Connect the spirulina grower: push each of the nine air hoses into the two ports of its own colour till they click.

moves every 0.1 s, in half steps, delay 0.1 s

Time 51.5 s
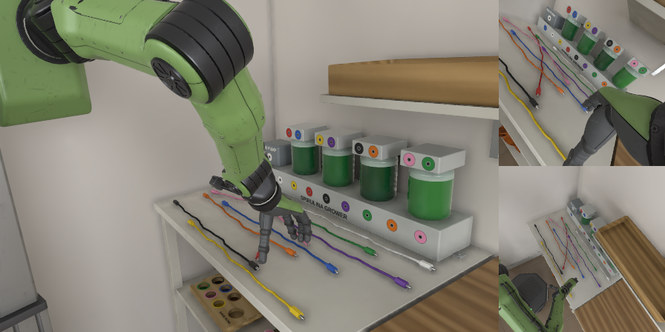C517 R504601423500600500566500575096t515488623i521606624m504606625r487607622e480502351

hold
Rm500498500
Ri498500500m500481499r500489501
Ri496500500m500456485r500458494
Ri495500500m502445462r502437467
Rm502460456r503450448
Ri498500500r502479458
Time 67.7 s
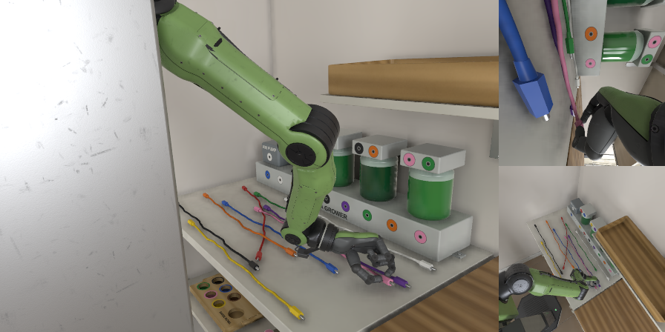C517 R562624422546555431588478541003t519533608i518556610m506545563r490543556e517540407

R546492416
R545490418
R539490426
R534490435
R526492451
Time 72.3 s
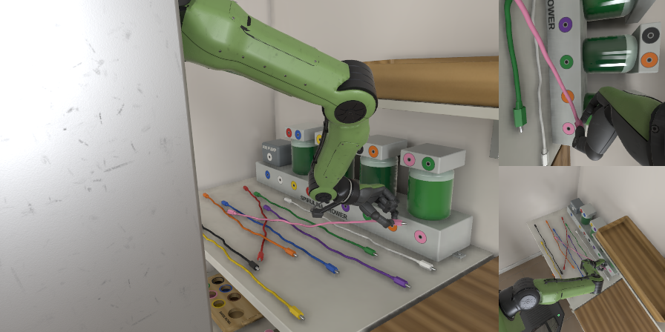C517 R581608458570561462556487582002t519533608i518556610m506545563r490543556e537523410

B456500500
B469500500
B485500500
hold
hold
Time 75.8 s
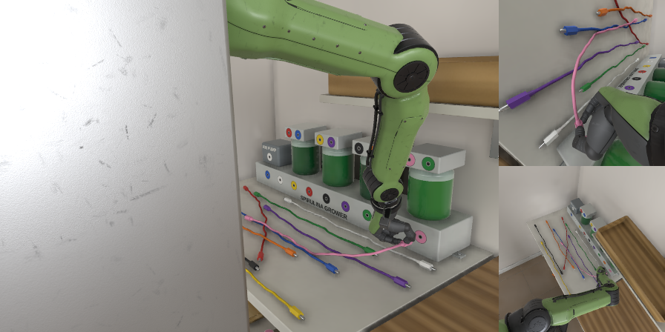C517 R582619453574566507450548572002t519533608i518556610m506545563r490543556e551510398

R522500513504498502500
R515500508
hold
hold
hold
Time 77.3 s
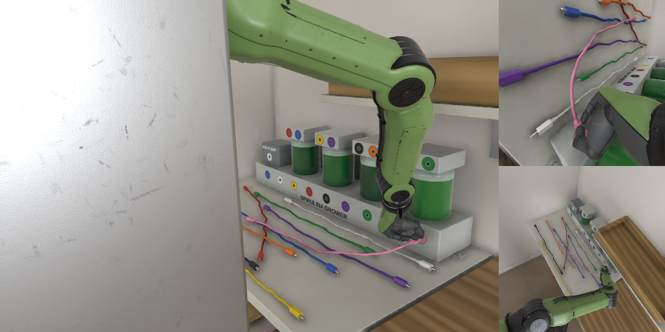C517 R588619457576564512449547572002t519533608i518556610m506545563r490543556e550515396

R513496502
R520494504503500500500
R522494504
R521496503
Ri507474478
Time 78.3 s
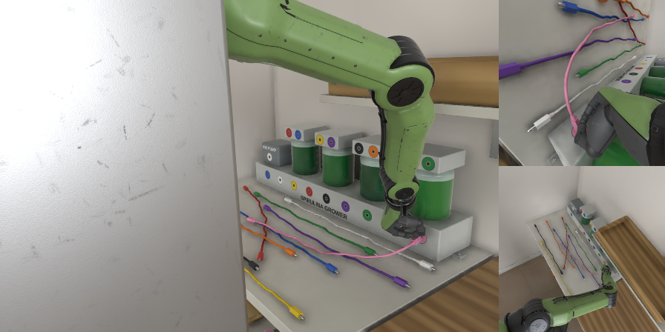C517 R590618457575565512448547572000t519539605i520549606m506545563r490543556e550515397

Rt502521485i504482485m500501499r500501499
R500502497t501515489i503487489m500501497r500501498
Rt500511492i502491492r500501498
Rt500507495i502494495m500501498r500501498
Rt499502497i501498498m500501498r500501498
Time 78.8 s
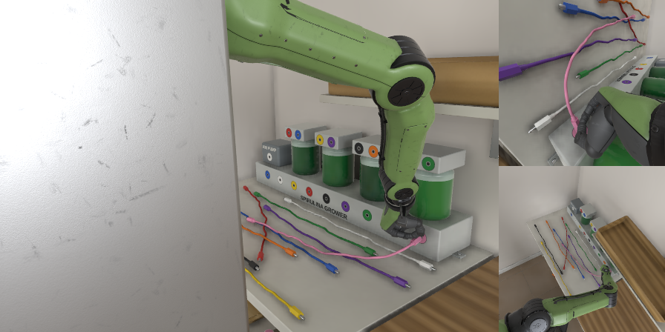C517 R590618457575565512448547572000t519539605i520549606m506546560r490544554e550515397

Rt499498500i500502501
Rt499496500i500504501m500500501r499500500
Rt499493501i498511502m500499505r500498504
Rt499490501i498516502m500496510r500498508
Ri498515502m500498512r500498509
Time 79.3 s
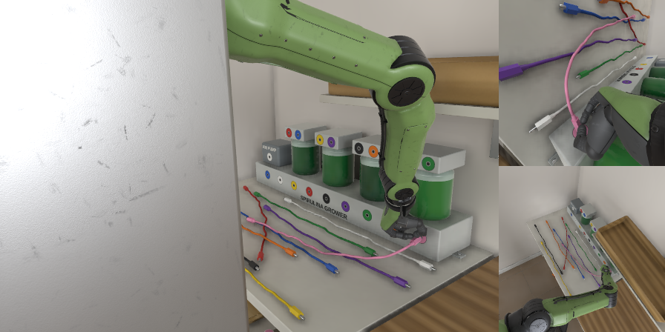C517 R590618457575565512448547572002t518533605i519556606m506545562r490542555e550515397

Rm500499509
Rt500499501i499502501m500501506r500499505
Rr500499504
Ri500498500m500500501
Rt500501500
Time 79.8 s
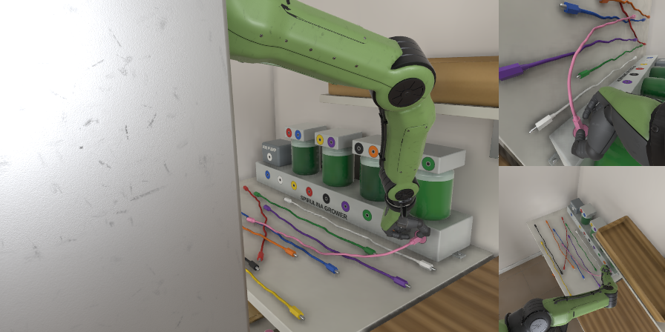C517 R590618457575565512448547572013t517527606i517567608m506544574r490540566e550515397

hold
Rt500501500i500498500
Rt500502499i500497499
Rt500501500i500499500
R493504495499502499500t500503499i500496498r500500499
R482510489t500500501i500501500r501500500
R478512485497504497500i500501500
R482510486
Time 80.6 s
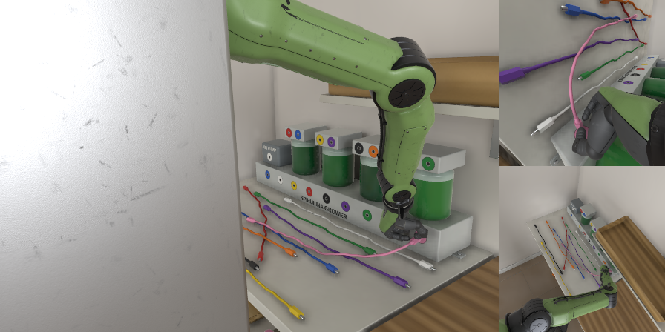C517 R588619456576564511449547572007t517530606i518563607m506544574r490540566e550515396

R489506491
Rr499500500
hold
hold
R501500499t500505499i500495500
R501502499500500497500
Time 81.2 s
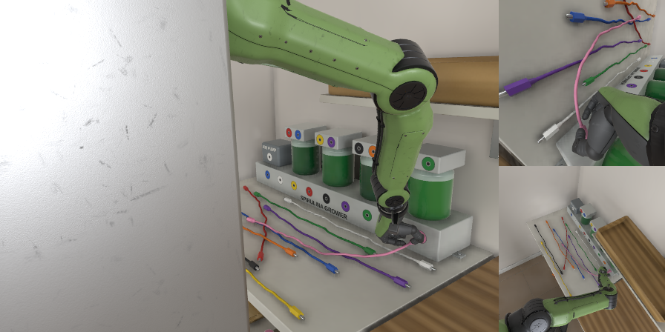C517 R586621454577563510451548572009t517529607i518564607m506544574r490540566e550516395

hold
R500500500500500500500t500502500i500495500
hold
R501498501t500502500i500495500
Rt500502500i501495500
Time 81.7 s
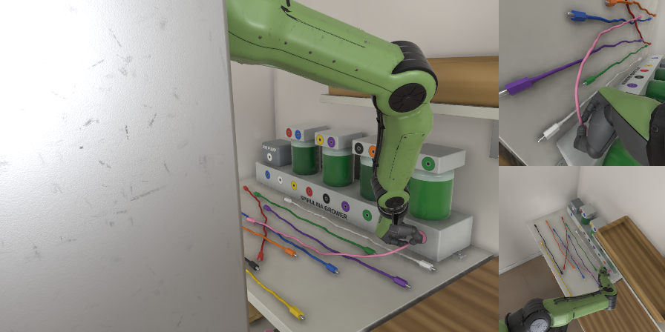C517 R586621454577563510451549572001t517535606i518557608m506544574r490540566e550516395

R503500500t500503500i501495500
R510496505501500501500t500500499i500498499
R518494508t501505497i501494496m500500498r500500498
R522494510503502500500t501508496i502491495m500500497r500500497
R526496509503502500500t500509496m500500497
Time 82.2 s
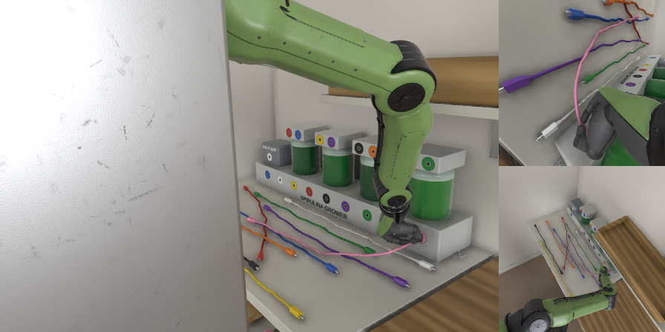C517 R587620455576564511450547573000t519535606i519555608m506544574r490540566e550517395

R531498507503500500500m500500497r500500497
R534498508m500500497r500500497
Rm500500497
Rm500500497r500501497
hold
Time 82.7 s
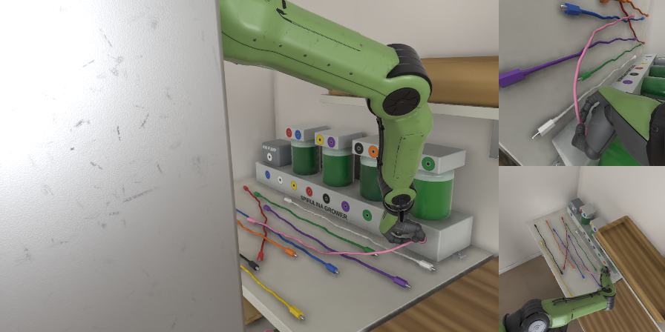C517 R589620456575564512450545574000t521535605i522555608m507544569r490540561e549518395

Rm500500497r500501497
R524500503
R513502499m500500497r500501498
R500504497497500497500
R496504496496500498500
R492502494m500501499r500501499
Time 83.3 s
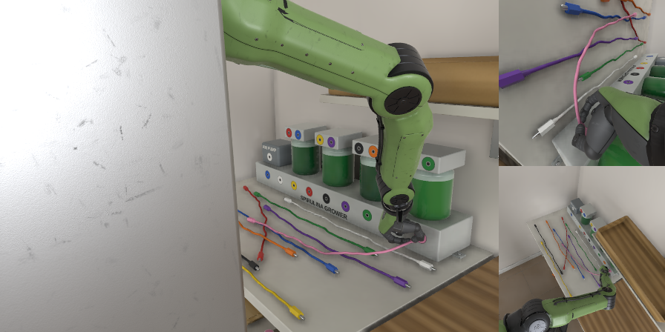C517 R588620456576564511451546574000t520535606i521554608m507544564r490542557e550517395

R495500494499500499500
R496500496
R497500497t500509496
R501500499
Rt500505497i499495496m500500502r500499502
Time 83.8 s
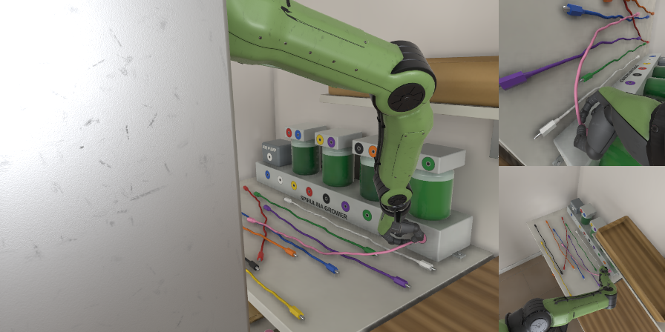C517 R588620455577563510451548573000t518535607i521554609m507545563r490543556e550516395

Rt500498500i498504498m500498507r500499505
Rt499492500i497511499m500500508r501497507
Rt499491500i497513499m500501507r501498507
Rm500500506r500499505
Ri499504500r500500503
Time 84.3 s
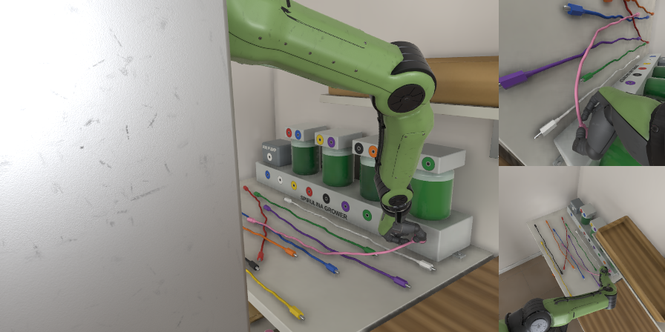C517 R588620455577563510451548573010t517529606i518564608m507544571r490540563e550517395

hold
Rr500500501
R499496501
R496490501499500499500
R492486497496496496500
R486486491491492492500
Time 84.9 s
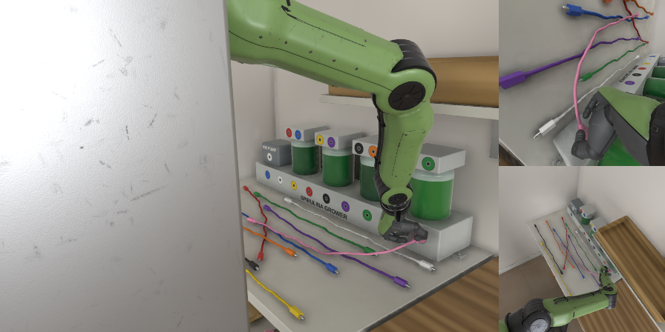C517 R588619456577563510451548573014t517527606i517568608m507543575r490540566e550515396

R474490477485484484500
R461494465480478478500
R443498460479476479500
R426500459481478485500
R410500459488486492500
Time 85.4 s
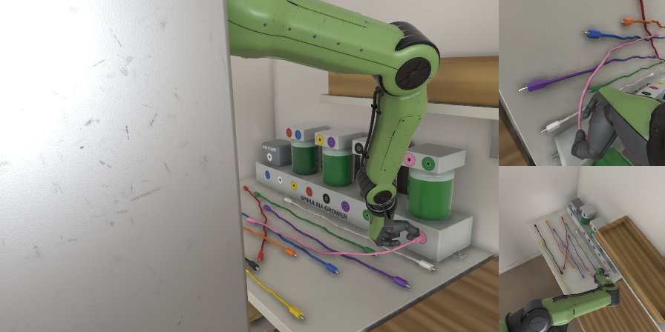C517 R580617450584553515449564557014t517526606i517568608m507543575r490540566e552509398

R400498460492492499500
R402496456494498502500
R414494448496502501500
R440496438495508497500
R464500433493512493500
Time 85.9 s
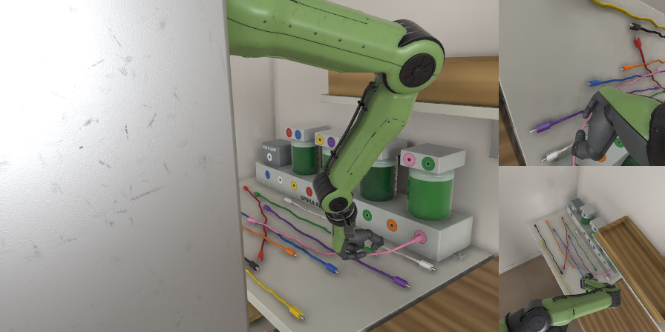C517 R555616438584552516448570548014t517526606i517568608m507543575r490540566e552509395

R475504442493512493500
R470504454496512496500
R446504463503520503500
R418504468506528510500
R401504479511532522500
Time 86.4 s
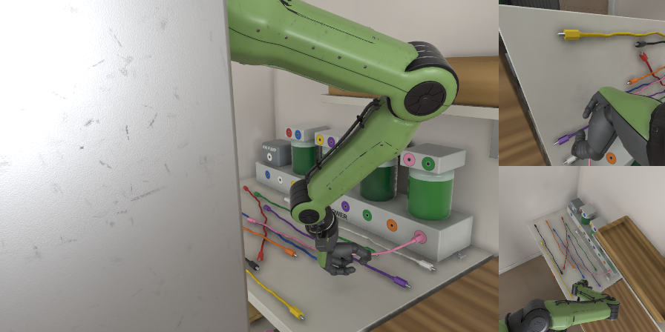C517 R545617424587549504456573552014t517526606i517568608m507543575r490540566e551518382

R396506488516534534500
R398508500520532541500
R402506510523530547500
R410498516521528548500
R417492518518526548500
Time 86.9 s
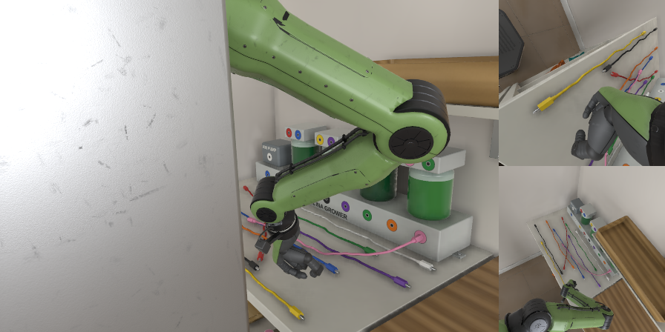C517 R517619422567574490456550575014t517526606i517568608m507543575r490540566e546530373

R428488516515520541500
R447488512509514532500
R470492508505508517500
hold
hold
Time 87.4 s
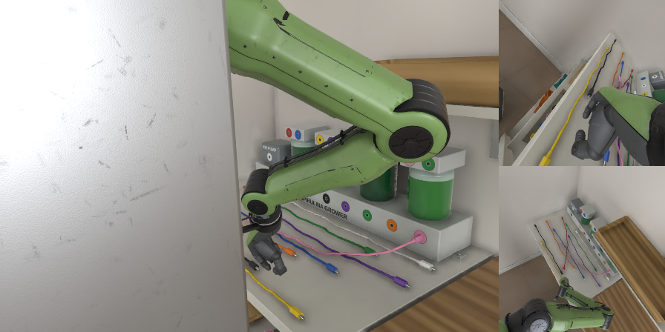C517 R500617425538592491457526587014t517526606i517568608m507543575r490540566e546529373

hold
B503500500
B511500500
R499500501500500500500 B523500501
B535500502
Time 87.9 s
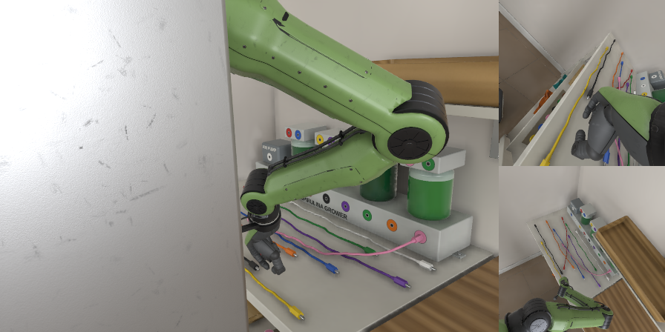C517 R499617426538592491457526587014t517526606i517568608m507543575r490540566e545529375

B545500503
B553500504
B560500504
B565500504
R500500500 B567500504
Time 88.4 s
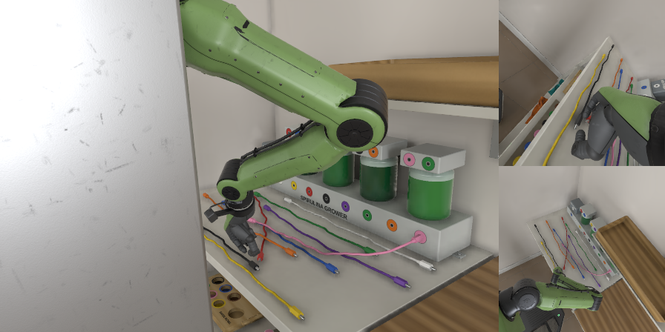C517 R485617448538592492457526586014t517526606i517568608m507543575r490540566e532529396

B566500504
B563500504
B559500504
B551500503
B542500502
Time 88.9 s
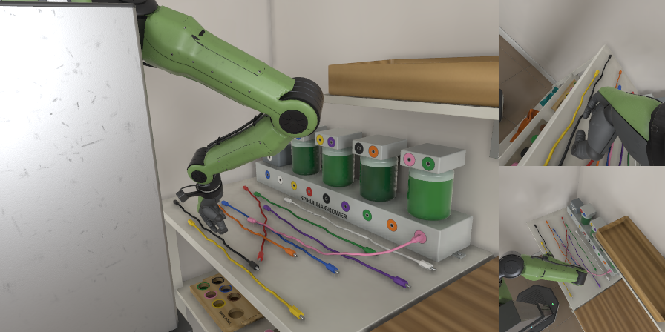C517 R466617478538592492456526586014t517526606i517568608m507543575r490540566e513529427

B531500502
B520500502
B509500500
B502500491
B499500475
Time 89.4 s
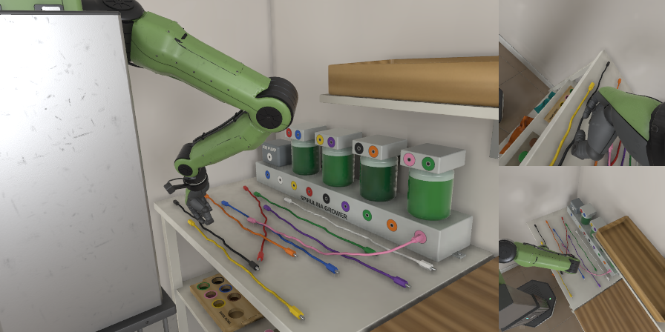C517 R457617491539592492455526585014t517526606i517568608m507543575r490540566e505529440

B499500458
R501500499 B500500444
B500500435
B500500430
B500500430
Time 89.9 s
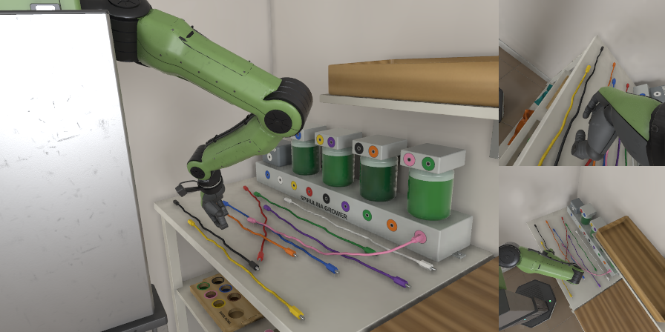C517 R470617481537592486469526591014t517526606i517568608m507543575r490540566e510529424

B500500435
B500500443
B500500456
B500500471
hold
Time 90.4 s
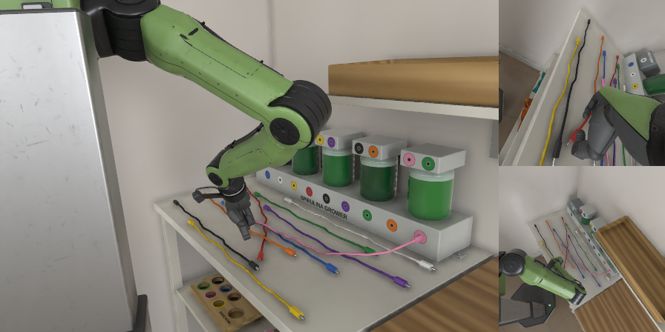C517 R486617464532592478490526596014t517526606i517568608m507543575r490540566e512529400

R498500504
hold
hold
hold
hold
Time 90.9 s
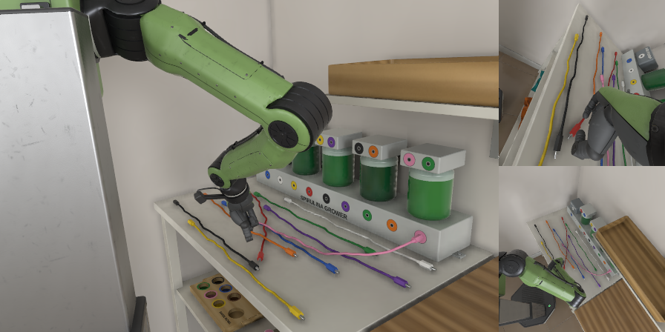C517 R487617463532592478492526596014t517526606i517568608m507543575r490540566e511529398

R503506513506510505500
R505514530512524511500
R508520547518536518500
R508520558520542522500
R508518567523546525500
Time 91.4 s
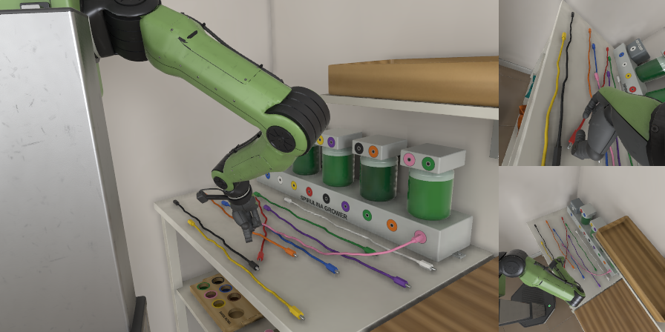C517 R488620469522596481505519598014t517526606i517568608m507543575r490540566e510532399

R508516572525546526500
R509512574526544529500
R509506579526542529500
R507498582527542532500
R507494587528540532500
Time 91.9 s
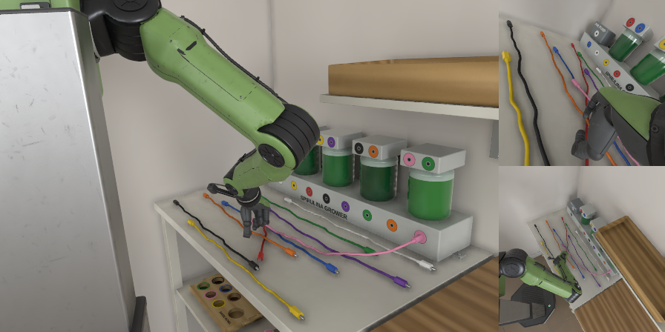C517 R489624488493600500542503591014t517526606i517568608m507543575r490540566e507539405

R508488585527538532500
R508486581525534531500
R508486567520528526500
R508488549515520519500
R504492527508510511500
